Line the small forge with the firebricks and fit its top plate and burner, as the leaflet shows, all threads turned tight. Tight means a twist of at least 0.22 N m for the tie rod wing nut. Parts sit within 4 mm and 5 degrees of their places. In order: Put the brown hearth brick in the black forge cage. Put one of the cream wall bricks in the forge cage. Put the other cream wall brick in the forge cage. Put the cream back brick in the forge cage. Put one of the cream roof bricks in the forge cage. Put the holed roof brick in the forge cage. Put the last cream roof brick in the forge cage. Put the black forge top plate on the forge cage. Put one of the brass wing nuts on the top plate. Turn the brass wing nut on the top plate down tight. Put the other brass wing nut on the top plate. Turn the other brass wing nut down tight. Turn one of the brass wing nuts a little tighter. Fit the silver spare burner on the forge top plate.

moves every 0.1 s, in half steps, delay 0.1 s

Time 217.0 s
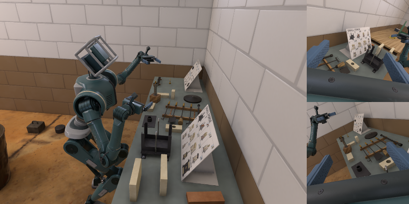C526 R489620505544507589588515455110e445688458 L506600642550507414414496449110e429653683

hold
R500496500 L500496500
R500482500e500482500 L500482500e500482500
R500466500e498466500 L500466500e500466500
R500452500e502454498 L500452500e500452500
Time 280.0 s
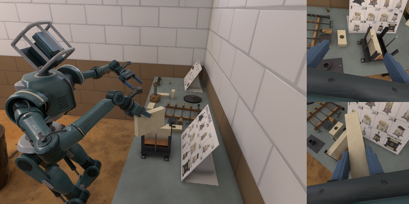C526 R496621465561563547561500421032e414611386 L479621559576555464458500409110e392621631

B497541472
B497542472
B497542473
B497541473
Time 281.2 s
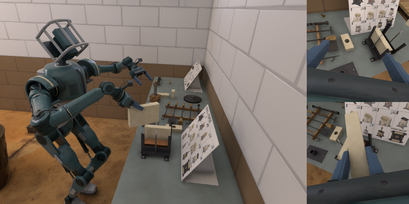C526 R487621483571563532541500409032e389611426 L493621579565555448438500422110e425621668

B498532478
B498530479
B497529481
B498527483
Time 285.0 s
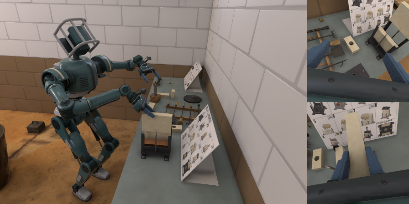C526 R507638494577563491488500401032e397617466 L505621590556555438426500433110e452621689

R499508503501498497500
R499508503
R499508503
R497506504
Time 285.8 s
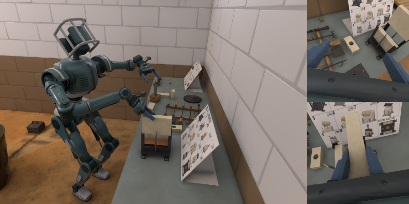C526 R507643494577563492489500401032e396619466 L505621590556555438426500433110e452621689

R498506501
hold
hold
R500496500
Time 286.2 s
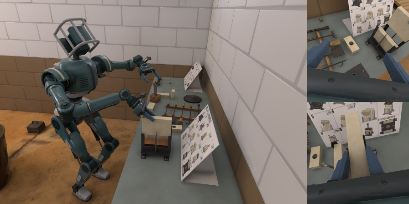C526 R507645494577563492489500401032e396620466 L505621590556555438426500433110e452621689

hold
R500508500
R497534499
R497554499500498500500
R496558497e494522501
R497556499e495522503
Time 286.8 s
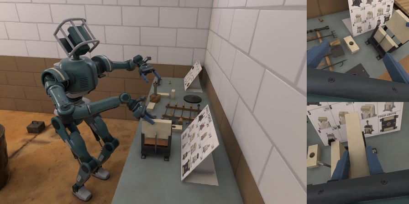C526 R507651494577563493490500400032e395623466 L505621590556555438426500433110e452621689

R496554497e495522503
R497548499
R497538499
R496524497
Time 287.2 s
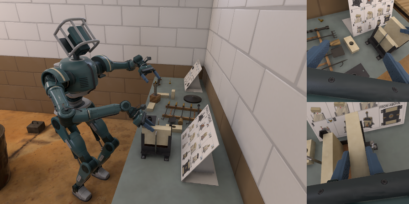C526 R507663494577563493490501400032e394628467 L505621590556555438426500433110e452621689

R496510497
hold
hold
R497500499
R497504499497500499500
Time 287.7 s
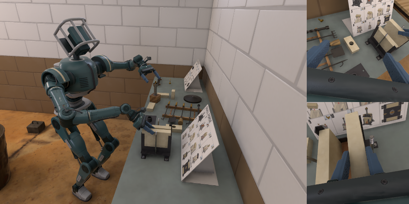C526 R507666494577563493490501400032e394630468 L505621590556555438426500433110e452621689

R497508499
R496508497
R496508497
R496508497
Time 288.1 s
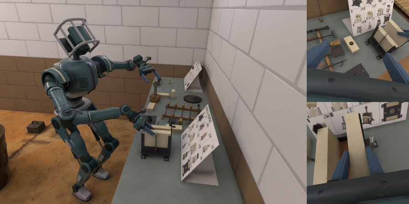C526 R507668494577563493490500400032e394631468 L505621590556555438426500433110e452621689

R498496501499500498500
R497490499
hold
hold
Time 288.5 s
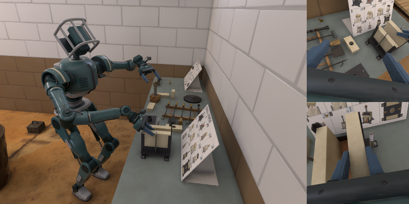C526 R507669494578562492490500400032e394631468 L505621590556555438426500433110e452621689

R497494499500500500500
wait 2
R497498499498500501500
R499502498
R499506498
R497508499
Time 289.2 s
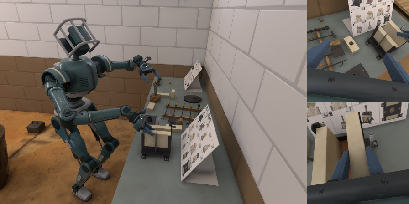C526 R507669494577563492490500401032e394631468 L505621590556555438426500433110e452621689

R497508499500500500500
R497508499
R497508499
R497508499
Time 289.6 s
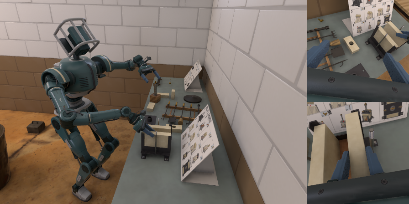C526 R507671494577563492490500401032e394632469 L505621590556555438426500433110e452621689

R497510499
R497510499
R496508497
R497506499
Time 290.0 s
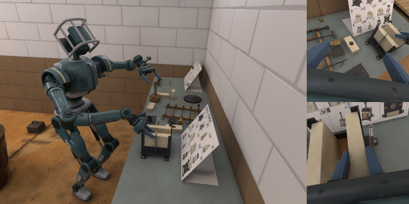C526 R507674494577563492490500401032e394633469 L505621590556555438426500433110e452621689

R497504499
hold
hold
R500498500499500498500
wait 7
R500500500500500500510
R500500500500500500506
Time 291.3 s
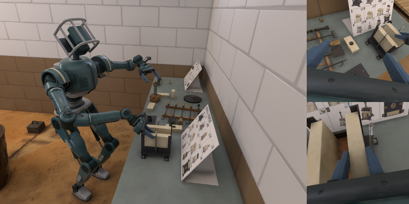C526 R507674494578563492490500401032e394634469 L505621590556555438426500433110e452621689

hold
hold
R498498501
R489486501499500503500
R482470501
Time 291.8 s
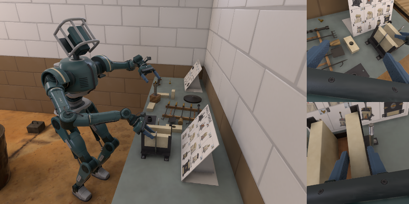C526 R506674494578563492490500401038e394634469 L505621590556555438426500433110e452621689

R478458501
R473454501
R469448505
R469448505
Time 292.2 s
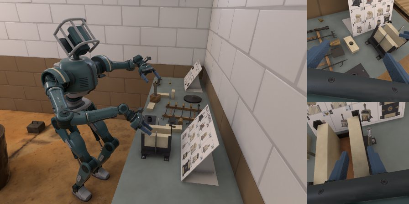C526 R502666494577563492490500401038e391631466 L505621590556555438426500433110e452621689

R475460504
R483474502
hold
hold
